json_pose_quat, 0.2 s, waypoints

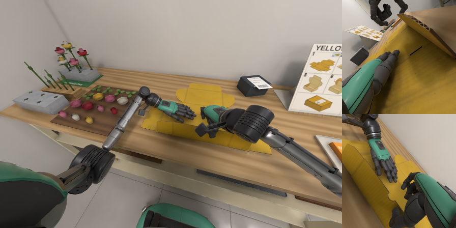R 451 -33 905, 16 7 -99, 90 41 17, 31, tips 16 15 108, 16 79 109, 6 44 74, -10 40 66, -22 39 60. L 536 110 798, 3 -30 -95, -4 95 -30, 30, tips 56 -104 74, 27 -143 97, 5 -154 101, -15 -144 98, -40 -123 85. Base. Camera 146 21 1274, 66 19 -72, 24 -97 -4
{"right": {"position": [0.451, -0.033, 0.905], "rotation": [0.047, 0.538, 0.838, 0.072], "gripper": 0.031, "thumb": [0.016, 0.015, 0.108], "index": [0.016, 0.079, 0.109], "middle": [0.006, 0.044, 0.074], "ring": [-0.010, 0.040, 0.066], "little": [-0.022, 0.039, 0.060]}, "left": {"position": [0.536, 0.110, 0.798], "rotation": [0.013, -0.021, 0.988, -0.151], "gripper": 0.030, "thumb": [0.056, -0.104, 0.074], "index": [0.027, -0.143, 0.097], "middle": [0.005, -0.154, 0.101], "ring": [-0.015, -0.144, 0.098], "little": [-0.040, -0.123, 0.085]}, "base": [0.000, 0.000, 0.000]}

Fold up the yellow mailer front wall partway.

{"right": {"position": [0.429, -0.045, 0.917], "rotation": [0.039, 0.475, 0.876, 0.072], "gripper": 0.032, "thumb": [0.014, 0.015, 0.108], "middle": [0.006, 0.044, 0.075], "ring": [-0.010, 0.040, 0.067], "little": [-0.021, 0.039, 0.060]}, "left": {"position": [0.531, 0.113, 0.781], "rotation": [0.005, -0.008, 0.994, -0.111], "gripper": 0.015, "thumb": [0.055, -0.103, 0.075], "index": [0.033, -0.133, 0.107], "middle": [0.011, -0.137, 0.117], "ring": [-0.015, -0.135, 0.107]}}
